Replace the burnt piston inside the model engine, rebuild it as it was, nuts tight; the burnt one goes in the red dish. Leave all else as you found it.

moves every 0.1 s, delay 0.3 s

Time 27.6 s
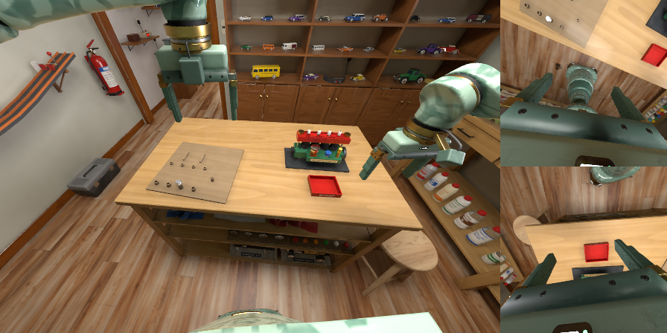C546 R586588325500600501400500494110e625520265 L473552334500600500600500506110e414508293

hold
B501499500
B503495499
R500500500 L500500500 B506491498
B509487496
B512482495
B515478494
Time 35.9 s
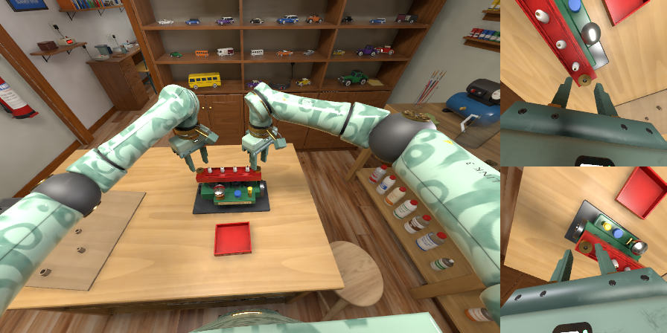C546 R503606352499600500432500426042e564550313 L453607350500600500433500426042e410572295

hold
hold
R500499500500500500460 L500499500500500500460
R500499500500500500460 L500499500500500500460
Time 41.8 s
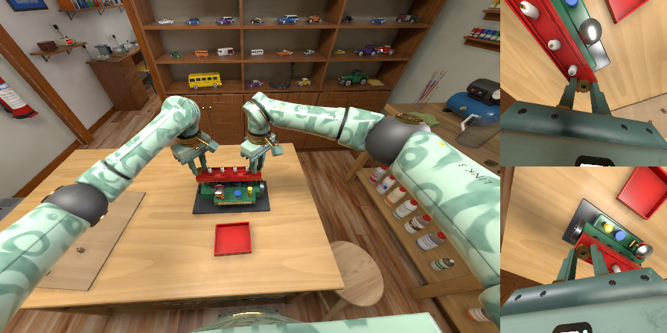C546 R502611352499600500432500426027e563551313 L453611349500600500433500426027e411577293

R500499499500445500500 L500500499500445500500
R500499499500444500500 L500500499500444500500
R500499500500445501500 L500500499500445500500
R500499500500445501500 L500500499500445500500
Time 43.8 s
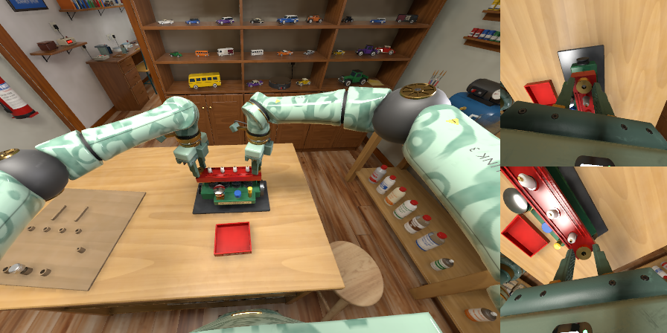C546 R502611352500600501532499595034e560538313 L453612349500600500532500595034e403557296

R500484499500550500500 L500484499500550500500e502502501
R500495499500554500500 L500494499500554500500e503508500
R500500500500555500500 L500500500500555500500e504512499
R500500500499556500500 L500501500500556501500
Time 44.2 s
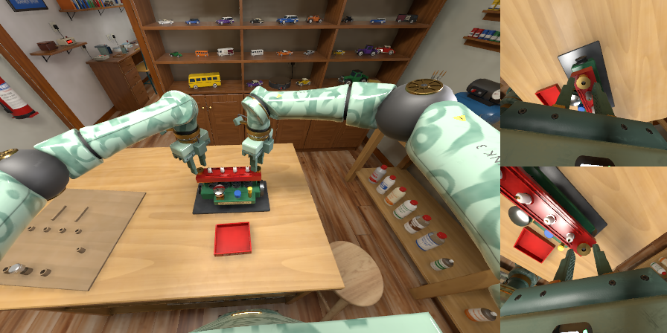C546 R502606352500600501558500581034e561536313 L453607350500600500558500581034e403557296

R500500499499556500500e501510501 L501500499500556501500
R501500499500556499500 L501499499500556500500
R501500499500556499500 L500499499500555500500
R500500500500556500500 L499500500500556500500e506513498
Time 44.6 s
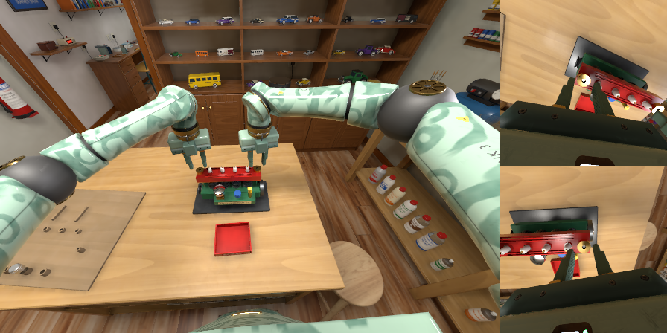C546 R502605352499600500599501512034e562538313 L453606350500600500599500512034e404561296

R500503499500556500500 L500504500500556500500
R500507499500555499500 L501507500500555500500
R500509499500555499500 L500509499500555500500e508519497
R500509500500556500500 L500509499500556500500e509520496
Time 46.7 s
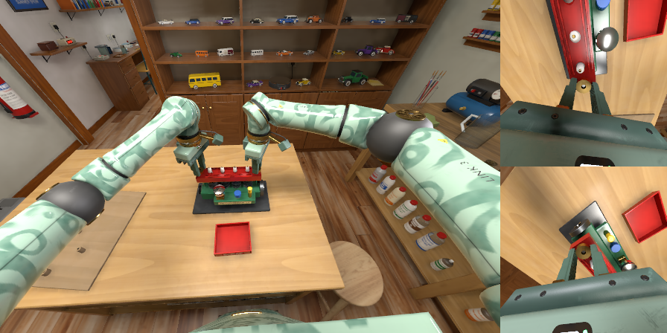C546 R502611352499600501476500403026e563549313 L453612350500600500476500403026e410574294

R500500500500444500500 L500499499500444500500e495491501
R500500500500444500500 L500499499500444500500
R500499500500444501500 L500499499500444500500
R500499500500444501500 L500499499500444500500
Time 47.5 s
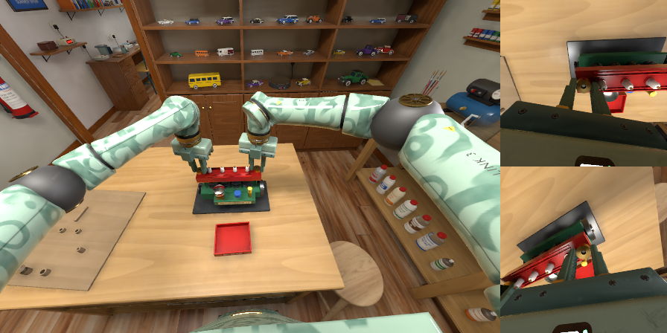C546 R502610352500600500599500487026e561542313 L453611350500600500599500488026e405565295

R499499500500447501500 L500500499500446500500
R499499500500455501500 L501500499500455500500
R499499500500466501510 L501500499500466500510e500497500
R499499500500481501508 L501500499500481500508
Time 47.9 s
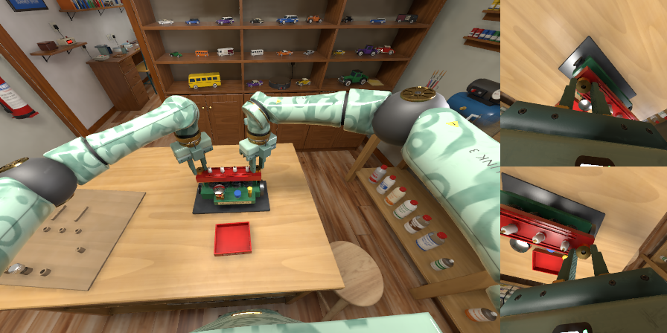C546 R502610352500600500575500566026e561539313 L453611350500600500575500566026e404561296

hold
R500500499500499500500
R501498499500503500500 L500497500500504500500
R500488499500520500500 L500487500500520500500
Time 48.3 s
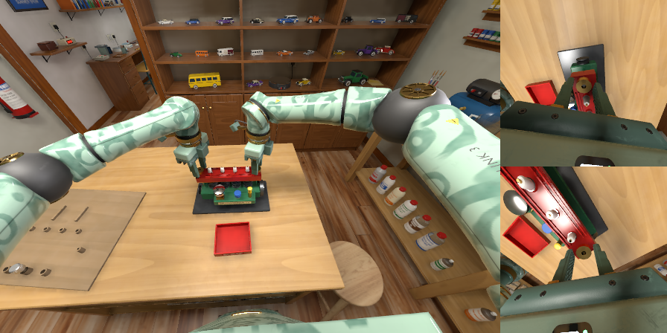C546 R502610352500600501533500594034e560538313 L453612350500600500532500595036e403559296

R500479500500539500500 L500479499500538500500
R500484500500550500500 L500484499500549500500
R501495499500554500500 L500494499500554500500
R500499500500555500500 L500500500500556500500e504514499
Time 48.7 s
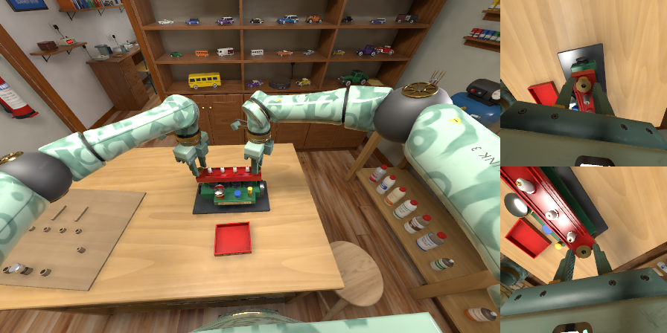C546 R502608352500600500544500590034e561537313 L453609350500600500544500590034e403558296

R500500500500556500500 L500500500500556500500
R500500499500556499500 L500500499500556500500
R500499498499555499500 L500499499500556501500e506512499
R500500499500555500500 L500500500500555501500
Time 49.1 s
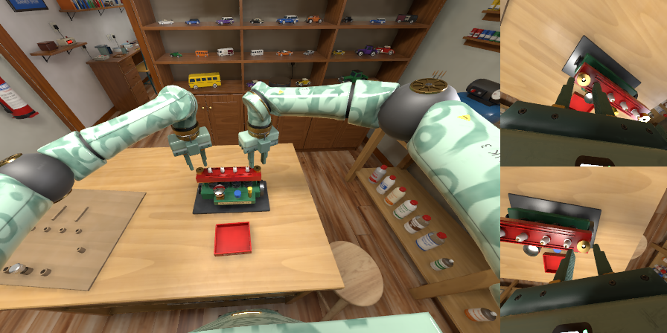C546 R502604352499600501595501532034e562537313 L453605350500600500595500532034e404561296

R500501500500556500500 L500501500500555500500
R501504500500556500500 L501504499500556500500e507515498
R500506499500556500500 L500507499500556500500e509519497
R500509499500556499500 L500508499500556500500e509519496
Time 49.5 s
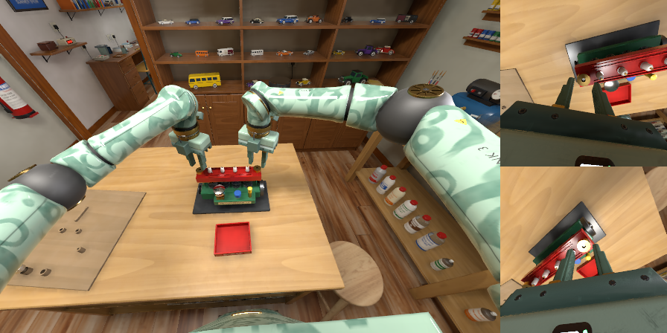C546 R502604352500600500587501451034e562539313 L453605350500600500587500450034e406566296

R500509500500556499500e500516500 L500509500500556500500e508515496
R500509499500556500500 L500509500500555501500e504510497
R500508499500554500500 L500508499501554501500
R500504499500545500500 L500504499500545500500e502505498
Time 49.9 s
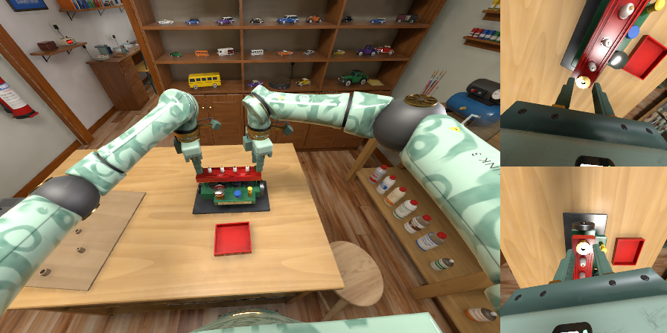C546 R502607352500600501520501402034e563543313 L453608349500600500520500402034e410573294

R500501499500534500466 L500501500500534500466e499499499
R500500499500518500500 L500500500500519500500
R500500499499506500500
hold
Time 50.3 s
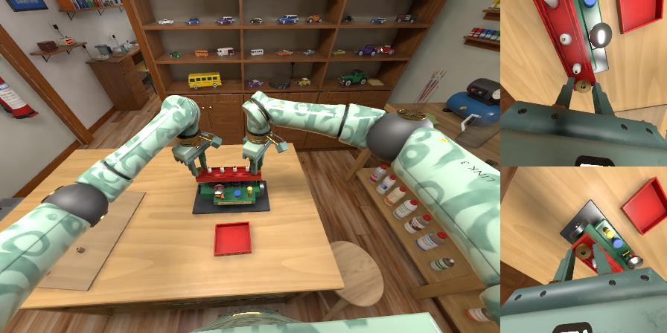C546 R502610352500600501446500416034e563549313 L453611349500600500446500416034e411577293

hold
hold
R500500499500480500500 L500500499500480500500
R500500499500459500500 L500500499500459500500
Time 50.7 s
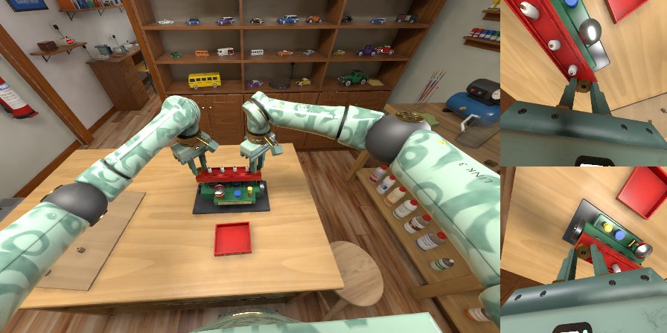C546 R502610352500600500432500427027e563550313 L453611350500600500432500426027e411576293

R500500499500449501500 L500500499500449500500
R500500499500446501500 L500500499501446500500e494492501
R500500499500445500500 L500500499501445500500
R500500499500445500500 L500500499500445500500
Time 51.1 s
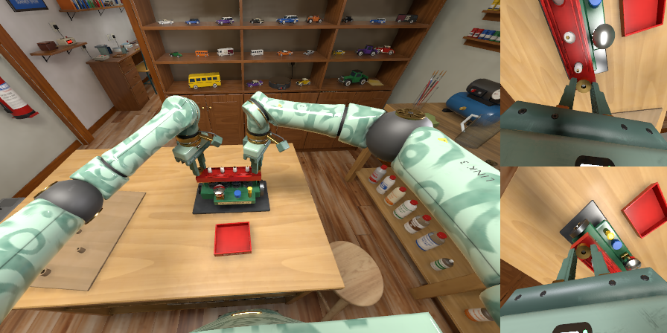C546 R502610352500600500466500406027e562549313 L453611350500600500467500406027e410574294

R500500500500444500500 L500500499500444500500
R500500500500444500500 L500500499500444500500e496492502
R500500500500444500500 L500500499500445500500
R500500500500444501500 L500500499500444500500
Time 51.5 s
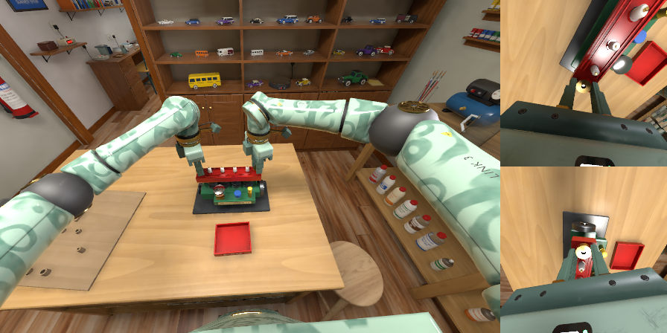C546 R502610352500600500547500412027e562545313 L453611350500600500548500412027e407570295

R500500500500444501500 L500500499500444500500
R500500500501444501500 L500500499500445500500
R500500500501445501500 L500500499500445500500e498492501
R500500500500444501500 L500500499500444500500
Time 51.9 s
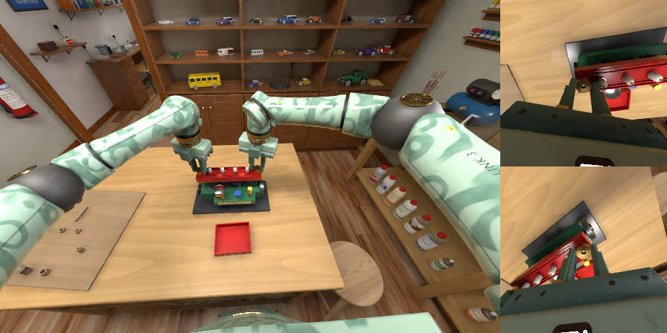C546 R502610352500600500597500477027e562542313 L453611350500600500598500478027e405566295

R499500500500444501500 L500500499500444500500
R499500500500446501500 L500500499500446500500
R499500500500455501500 L500500499500455500500
R499500500500466501510 L500500499500466500510
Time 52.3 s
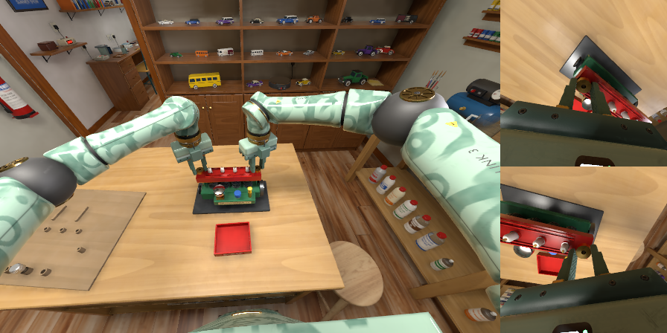C546 R502610352500600500582500558027e561540313 L453611350500600500582500558027e404561296

R499500500500481501507 L500500499500481500507
L500499500
hold
R501497499500504500500 L501497500500504500500
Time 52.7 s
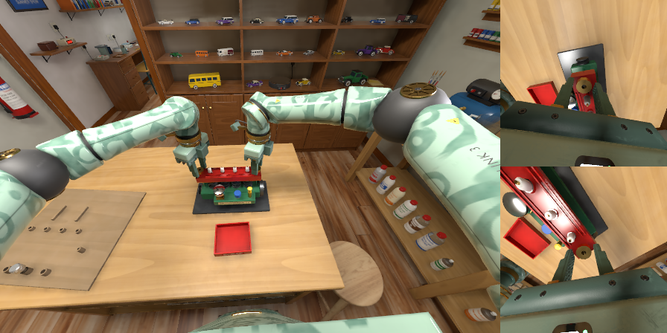C546 R502610352500600501534499594035e560538313 L453612350500600500534500594036e403557296

R500488499500520500500 L501487499500520500500e500501500
R500479500500538500500 L500479499500538500500
R500484500500550500500 L499485499500550500500
R500494499500554500500 L500494500500554500500
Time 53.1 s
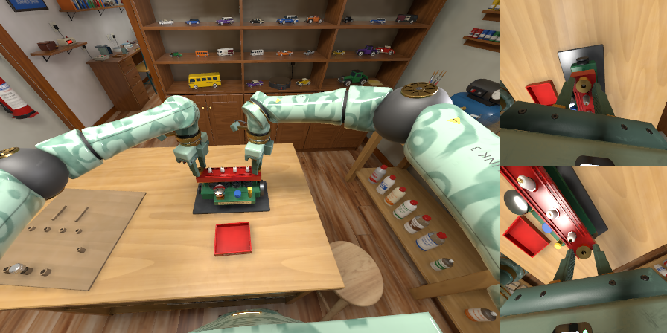C546 R502610352500600501538499593034e561538313 L453610350500600500538500593034e403557296

R500500499499555500500 L500500500500555500500
R500500500499556500500 L500500500500556500500
R500500500500556499500 L500500499500556501500e505514499
R500499499500556499500 L501499499500556501500
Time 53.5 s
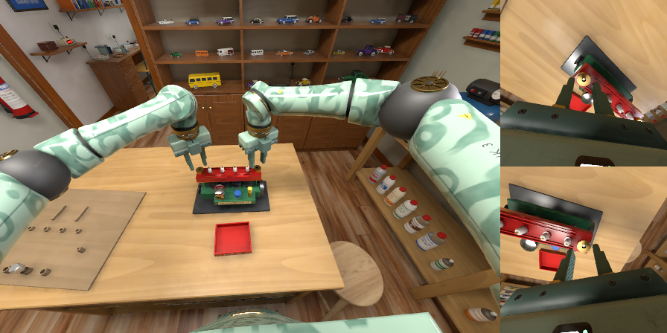C546 R502604352499600501591500542034e562536313 L453605350500600500591500542034e403558296

R500499499500556500500 L501499500500556500500
R501500499500555500500 L500500500500555500500
R500504499500556499500 L500504499500556500500e507516497
R500507499500556499500 L500507499500556500500e509520496
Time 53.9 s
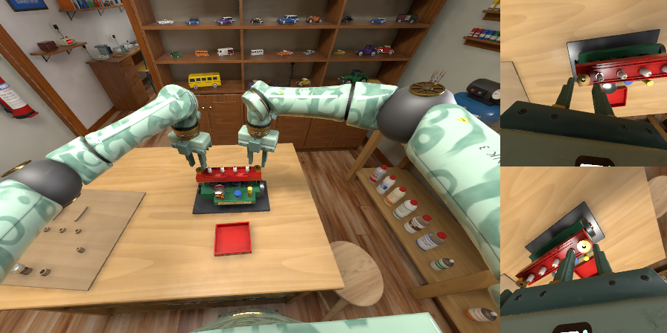C546 R502604352500600500591501459034e562538313 L453605349500600500591500459034e405563296

R500509500500555500500 L500509500500555500500e509519496
R500510500500556500500 L500509500500556501500e509518496
R500509500500556500500 L500509500500556501500e508516496
R500508499500554500500 L500508499500554500500e503509497
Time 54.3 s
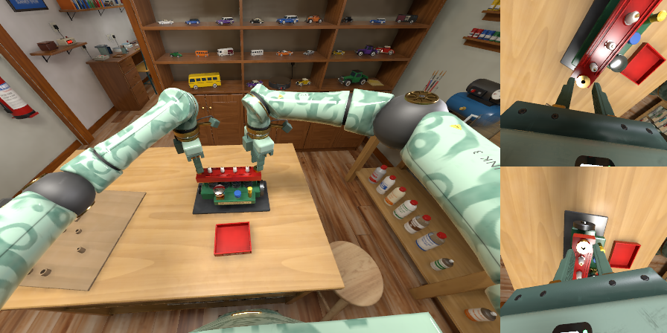C546 R502606352500600500531501405034e562541313 L453607350500600500531500405034e408570295

R500504499500545500500 L500505499500545500500
R500501499500534500466 L500501499501534500466
R501500499500519500500 L500500499501518500500
L500499500500506500500
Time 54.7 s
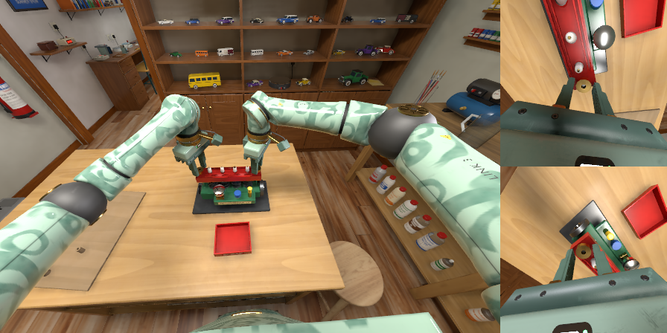C546 R502610352499600501452500413034e563547313 L453611349500600500452500413034e411576293

hold
hold
hold
R500500499500479500500 L500499500500480500500
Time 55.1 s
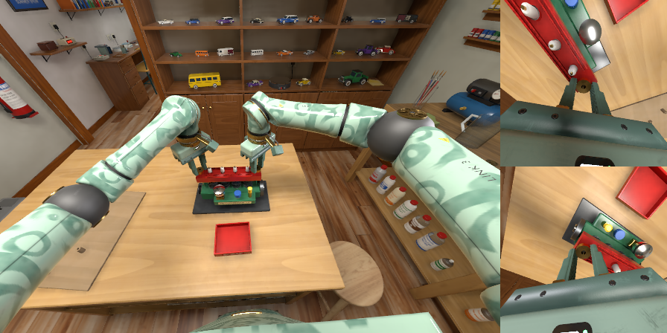C546 R502610352499600501432500427026e563548313 L453611350500600500432500426026e412577293

R500500499500459500500 L500499500500459500500
R500500499500449500500 L500499499501449500500
R500499499500446500500 L500499499500446500500e494492501
R500499499500445500500 L500499499500445500500
R501499499500444500500 L500499499500444500500
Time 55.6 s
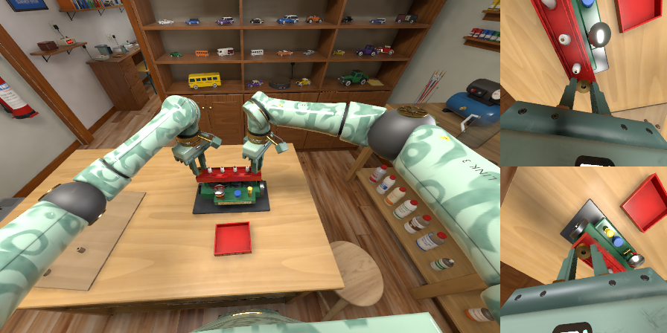C546 R502610352499600501457500410026e563547313 L453611350500600500457500409026e410575294

R501499500500444500500 L500499499500444500500
R500499500500444500500 L500499499500444500500e496491502
R500499500500444501500 L500499499500444500500
R500499500500444501500 L500499499500445500500
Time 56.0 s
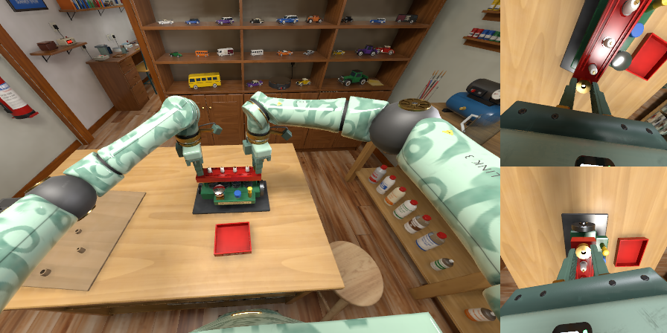C546 R502610352500600500538501407026e562544313 L453611350500600500538500408026e408571294

R500499500501444500500 L500499499500445500500
R500499500501444501500 L500499499500444500500
R500499500500445501500 L500499499500444500500e497492501
R500499500500444501500 L500499499500444500500
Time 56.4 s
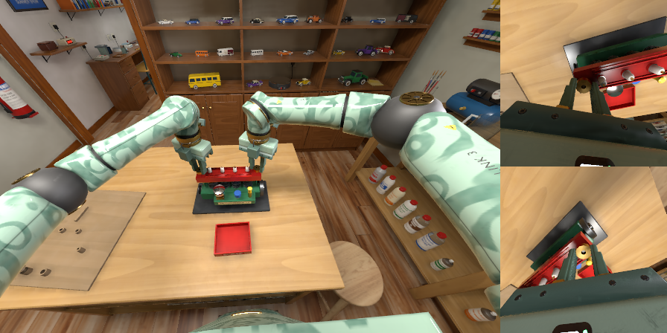C546 R502610352500600500594500467026e561541313 L453611350500600500594500467026e406566295

R499499500500444501500 L500499499500444500500
R499499500500446501500 L500499499500446500500
R499499500500455501500 L501499499500455500500
R499499500500466501510 L501499499500467500510
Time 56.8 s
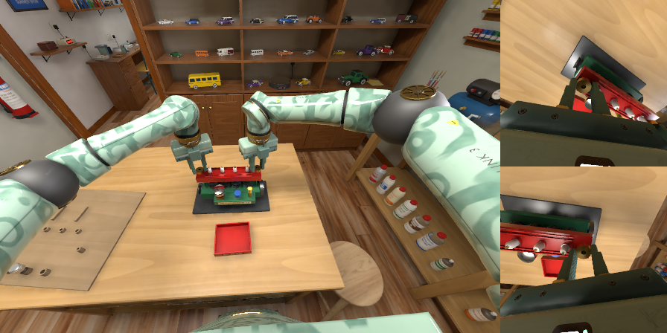C546 R502610352500600500587500549026e561539313 L453611350500600500587500549026e404562296

R499499500500481501508 L501499499500482500508
L501499499500494500500
hold
R500498499500503501500 L500498500500504500500
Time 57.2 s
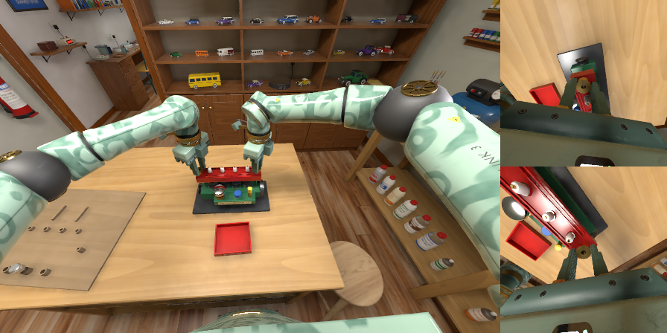C546 R502610352501600501537499593031e560537313 L453611350500600500537500593026e403558296

R500488499500520500500 L500488500500520500500
R500479500500539500500 L500479499500538500500e500499500
R500484500500549500500 L499484499500549500500
R501494499500554500500 L500495499500554500500
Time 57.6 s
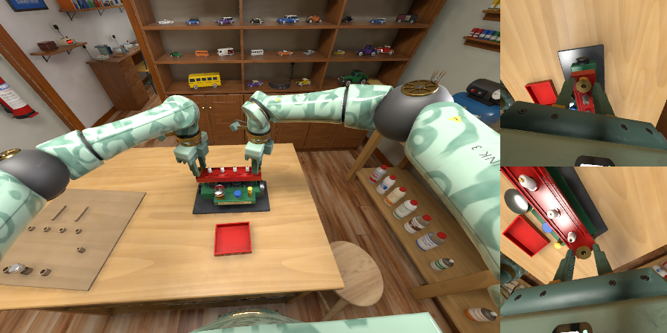C546 R502610352500600501534500594034e560537313 L453611350500600500534500594034e403557296

R500500499499556500500 L500500500500556500500
R500500500499556500500e501508501 L500500500500556500500
R500499500500556499500 L500499500500556500500
R500500499500556499500 L501500499500556501500e507514499
